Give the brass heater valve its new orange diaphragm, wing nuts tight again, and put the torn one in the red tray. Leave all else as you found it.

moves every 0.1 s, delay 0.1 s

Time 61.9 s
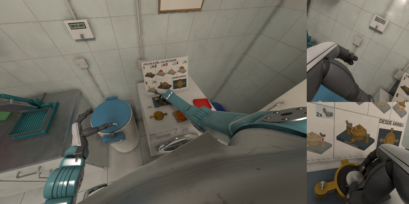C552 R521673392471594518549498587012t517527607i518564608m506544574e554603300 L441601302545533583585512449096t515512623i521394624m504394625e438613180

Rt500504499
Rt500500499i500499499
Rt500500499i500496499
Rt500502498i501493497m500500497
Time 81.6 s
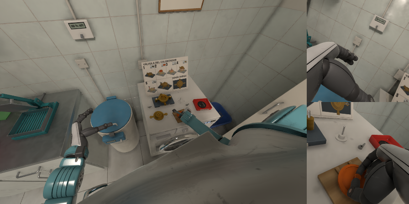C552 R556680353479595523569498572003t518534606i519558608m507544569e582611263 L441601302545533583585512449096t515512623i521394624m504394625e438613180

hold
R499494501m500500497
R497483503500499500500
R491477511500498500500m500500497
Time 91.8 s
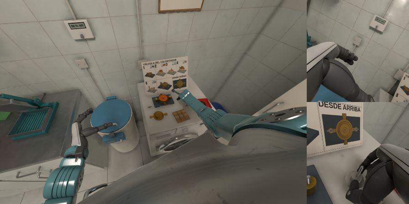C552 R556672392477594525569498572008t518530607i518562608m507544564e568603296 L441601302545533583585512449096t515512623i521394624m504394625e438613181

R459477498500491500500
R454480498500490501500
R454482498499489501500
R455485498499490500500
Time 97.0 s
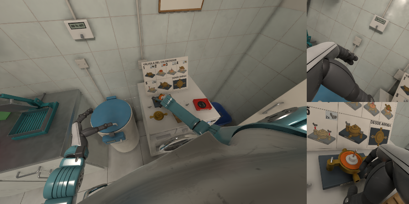C552 R517664367473594518550498587024t517520607i517574607m506543574e565611282 L441601302545533583585512449096t515512623i521394624m504394625e438613181

R491518456
R493516466499500499500
R495513477
R497507489
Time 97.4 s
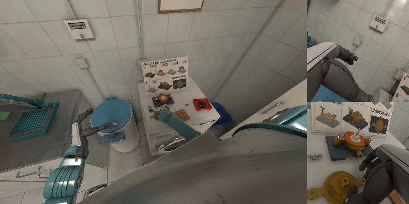C552 R514671350474595517550498586024t517520607i517574607m506543574e565615268 L441601302545533583585512449096t515512623i521394624m504394625e438613181

hold
hold
hold
R496505507
R493511514500501500500
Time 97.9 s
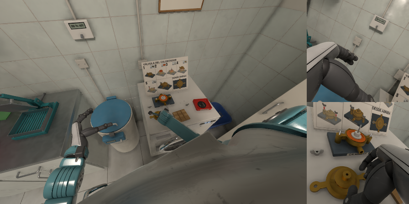C552 R513672350474595517550498586024t517520607i517574607m506543574e564615268 L441601302545533583585512449096t515512623i521394624m504394625e438613181

R493513513
R495512509
R497512504
R499512501e498499505
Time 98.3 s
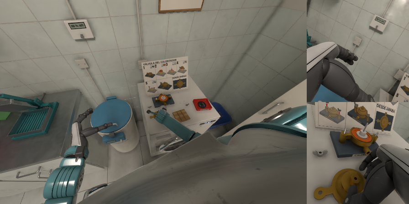C552 R510677354474595517551499586024t517520607i517574607m506543574e560615271 L441601302545533583585512449096t515512623i521394624m504394625e438613180

R500507500
hold
hold
hold
Rt500506499i500495500
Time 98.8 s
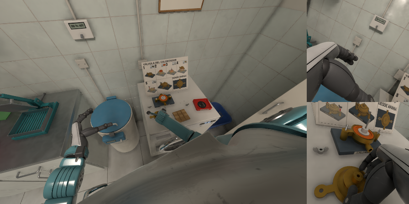C552 R510680354474595517551498586024t517520607i516574607m506543574e559615273 L441601302545533583585512449096t515512623i521394624m504394625e438613181

hold
Ri500495500
Rt500502500i500495500
Ri500495500
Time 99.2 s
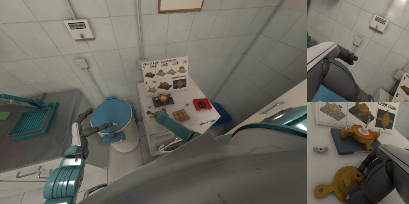C552 R510680354474595517551498586015t517525606i517568608m506543574e559615273 L441601302545533583585512449096t515512623i521394624m504394625e438613180

Rt500501500i500495500
Rt501503500i501495500
Rt501504500i501495500
Ri500497500
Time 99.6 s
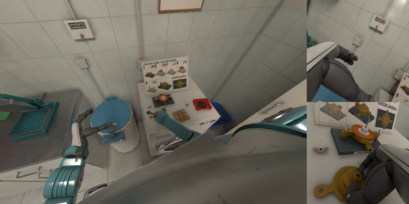C552 R510680354474595517551498586011t517527606i518563608m506543574e559615273 L441601302545533583585512449096t515512623i521394624m504394625e438613180

Rt500503500i500501500
hold
Rt500502499i501495498m500500499
Rt500505497i501491496m500500497
Rt501504498i501493497
Rt501505498i501493498m500500497
Rt501504498i501495498m500500497
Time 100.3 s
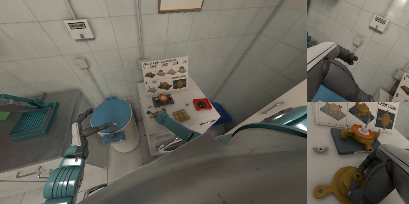C552 R510680354474595517551498586007t517531606i518561608m506543571e559615273 L441601302545533583585512449096t515512623i521394624m504394625e438613180

Rm500500497
Rm500500497
Rt500503498m500500497
R500499501
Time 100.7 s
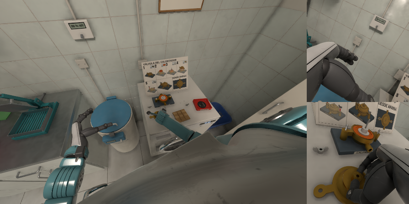C552 R510680354474595517551498586006t518531606i518562608m506543567e559615273 L441601302545533583585512449096t515512623i521394624m504394625e438613181

R500496501i501494497m500500497
R500488501
R500478501t500504498i501493497m500501498
R502471508t500506497i501492496
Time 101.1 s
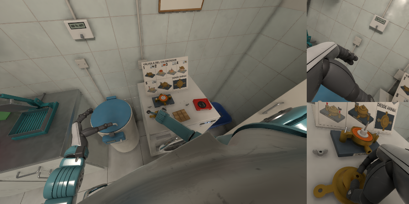C552 R510677354474595517551498586006t518531606i518561608m506544564e560615272 L441601302545533583585512449096t515512623i521394624m504394625e438613180

R505467519i502491496m500501499
R508467530500499500500t501508496i502490495
R511470537t501509495i502489494
R512471541500499500500
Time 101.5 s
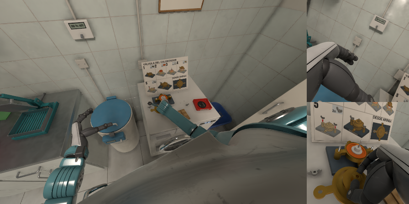C552 R513664363474595517550498586007t518531607i518561608m506545563e562613277 L441601302545533583585512449096t515512623i521394624m504394625e438613180

R512471541
R511472540500499500500e501485532
R511474539e501484531
R511481535
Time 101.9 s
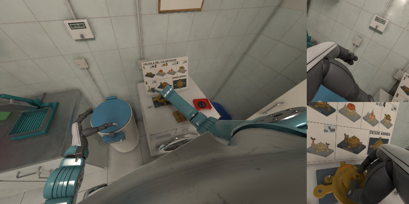C552 R518652381474595516549499587007t518531607i518561608m506545563e562608290 L441601302545533583585512449096t515512623i521394624m504394625e438613180

R508492526
R505504517500499500500
R503514510
R501520505
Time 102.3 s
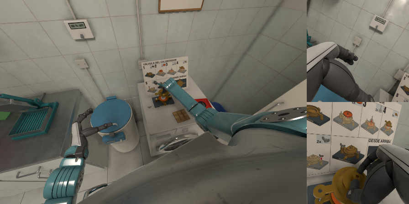C552 R521652391474595515548499588007t518531607i518561608m506545563e560603299 L441601302545533583585512449096t515512623i521394624m504394625e438613180

R500522501
R500517500
hold
R500500499
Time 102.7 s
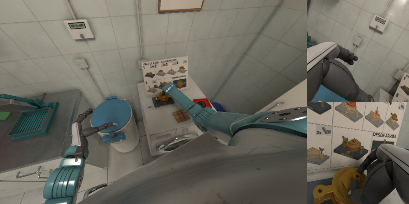C552 R521660392474595516548499588007t518531607i518561608m506545563e558603299 L441601302545533583585512449096t515512623i521394624m504394625e438613180

hold
hold
hold
R501505501501499500500
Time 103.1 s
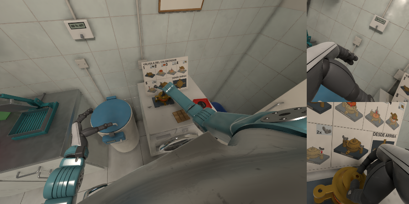C552 R521659392474595516548499588007t518531607i518561608m506545563e558603299 L441601302545533583585512449096t515512623i521394624m504394625e438613180

R501511501
R501512500
R500510500
R500510500
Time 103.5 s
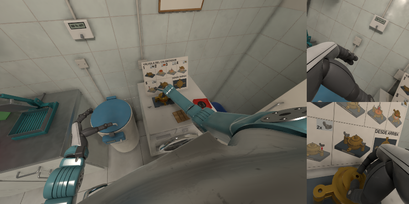C552 R521664392473595516547498588007t518531607i518561608m506545563e557603299 L441601302545533583585512449096t515512623i521394624m504394625e438613180

R500509500
R500506500
hold
hold
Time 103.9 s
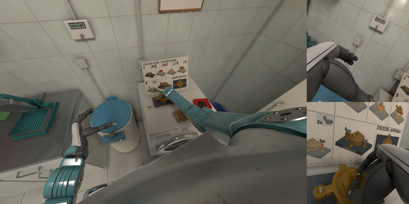C552 R521667392473595517547498588007t518531607i518561608m506545563e555603299 L441601302545533583585512449096t515512623i521394624m504394625e438613181

hold
R500499500
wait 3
R500500500t500506497i501493497
Rt500501500i500499500
Rt500499500i500501500
Rt500498500i500502500
Rt500497500i500502499
Rt500497500i500502499
Rt499493501i499507500m500499503
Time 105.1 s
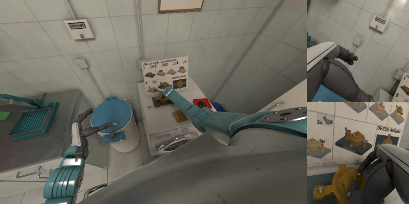C552 R521667392473595517548498588011t518528607i518564608m506545563e555603299 L441601302545533583585512449096t515512623i521394624m504394625e438613180

Rt499491501i499510500m500500506
Rt499493500m500500506
Rt500497498m500500506
Rt500500499m500499505
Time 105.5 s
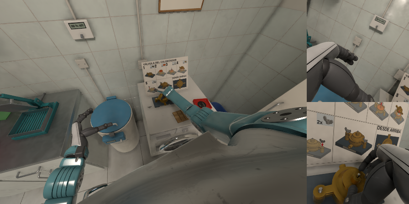C552 R521667392473595516548498588024t517520607i517573608m506544569e555603299 L441601302545533583585512449096t515512623i521394624m504394625e438613180

hold
Rm500500502
hold
Rm500500501
hold
R500499500
hold
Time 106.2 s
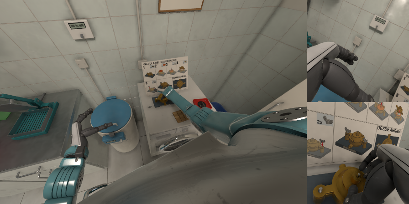C552 R521667392473595516548498588024t517520607i517574608m506543574e555603299 L441601302545533583585512449096t515512623i521394624m504394625e438613180

hold
R500488499500499500500t500503500i500498500
R498477499500498499500t500504499i500496499m500500499
R495476497500496498500t500502500i500498500m500501500
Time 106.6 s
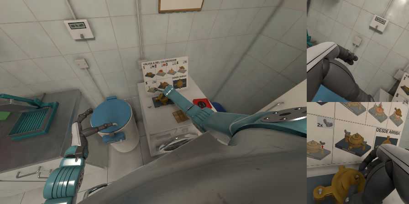C552 R521664392474595516547498588022t517521607i517573608m506543574e556603299 L441601302545533583585512449096t515512623i521394624m504394625e438613180

R491482494500493497500t500502499i500497499m500500499
R486494490499488495500t500506499i501494498m500500498
R482504487499485494500t500499500i500499500m500500501
R481509486500484493500t500503499i500496499m500500499
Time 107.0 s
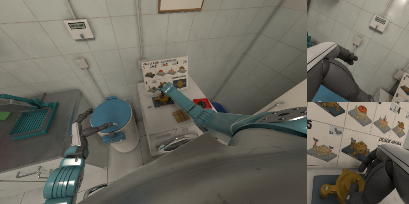C552 R516659388478597512531496595014t517526606i517567606m506544573e559604298 L441601302545533583585512449096t515512623i521394624m504394625e438613180

R480510485500483493500t500498501i499502501m500500502
R480511485499483493500m500500501
R480511486499483493500
R479511486499483493500i500501500
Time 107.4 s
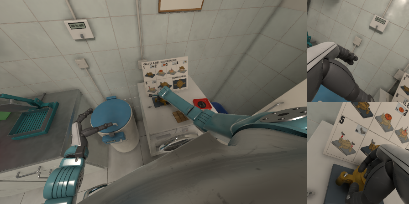C552 R508663381487599507506494600017t517524607i517569607m506544574e558604297 L441601302545533583585512449096t515512623i521394624m504394625e438613181

R479511486500483493500
R480512485499484493500
R482514486499485493500
R486517490500488495500
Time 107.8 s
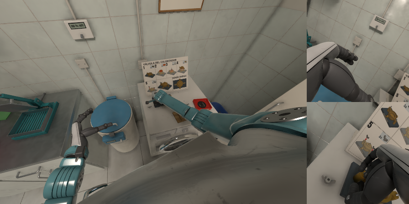C552 R499669375496600504482496598017t517524607i517569607m506544574e555604298 L441601302545533583585512449096t515512623i521394624m504394625e438613181

R491521493500492497500
R495523496
R498522498500499500500
R500514500500499500500
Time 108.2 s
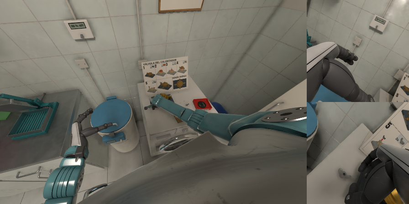C552 R497678373499600504474496597017t517524607i517569607m506544574e550604298 L441601302545533583585512449096t515512623i521394624m504394625e438613181

hold
R500500500
hold
R499501500
R493506504
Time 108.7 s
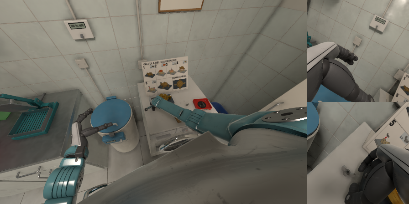C552 R497679373499600504473496596017t517524607i517569607m506544574e549604298 L441601302545533583585512449096t515512623i521394624m504394625e438613181

R487511506500501500500
R488513505
R494512502
R498508500
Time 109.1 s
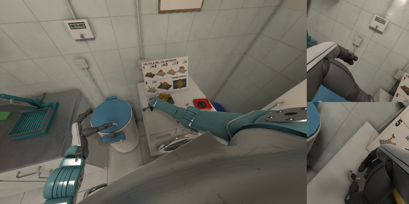C552 R493683375499600503474496597017t517524607i517569607m506544574e541601300 L441601302545533583585512449096t515512623i521394624m504394625e438613180

R500503500
hold
hold
Rt501503500i500498501
Rt501505500i500495501
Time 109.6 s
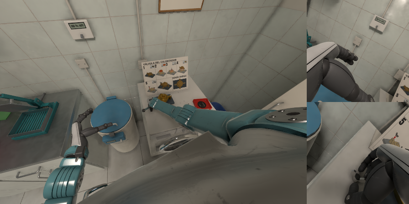C552 R492685375499600504474496597017t517524607i517569607m506544574e538600301 L441601302545533583585512449096t515512623i521394624m504394625e438613180

hold
Ri501494500
Rt500502500i501494500
Ri501494500
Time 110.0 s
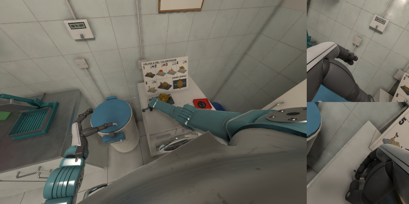C552 R493685375499600504474496597009t517529607i518562608m506544574e538600301 L441601302545533583585512449096t515512623i521394624m504394625e438613180

Rt500502500i501494500
Rt500503499i500494499
Rt500504499i500494499
Rt500500499i500498498
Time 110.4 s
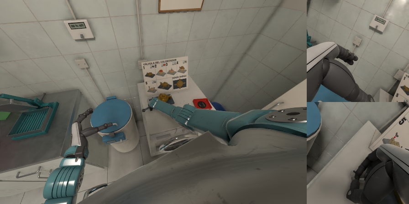C552 R493685375499600504474496597004t517531607i518557609m506544574e538600301 L441601302545533583585512449096t515512623i521394624m504394625e438613180

Rt501502499i501497498m500500498
Rt501504498i501495497m500500497
Rt501505498i501495497m500500497
Rt500505498i501493497m500500497
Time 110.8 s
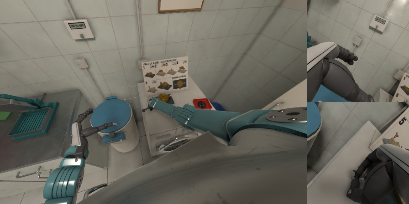C552 R493685375499600504474496597002t518533606i519557608m506544572e538600301 L441601302545533583585512449096t515512623i521394624m504394625e438613180

Rm500500497
Rm500500497
Rm500500497
R500498500
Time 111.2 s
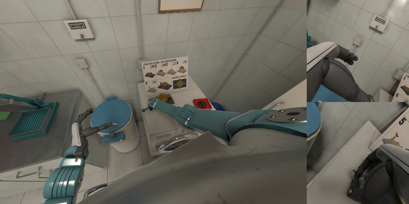C552 R493685375499600504474496597002t518533607i518557608m506544568e538600301 L441601302545533583585512449096t515512623i521394624m504394625e438613181

R501488501m500500497
R503476503
R508468507m500500497e529502503
R514466512
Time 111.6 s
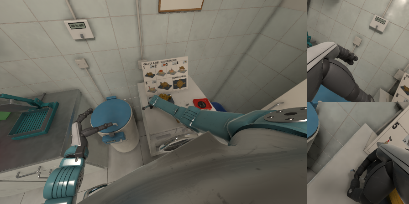C552 R494676376499600504474496597002t518533607i518557609m506544565e546602301 L441601302545533583585512449096t515512623i521394624m504394625e438613181

R522467518
R527470523m500501499
R525477522
R520487518
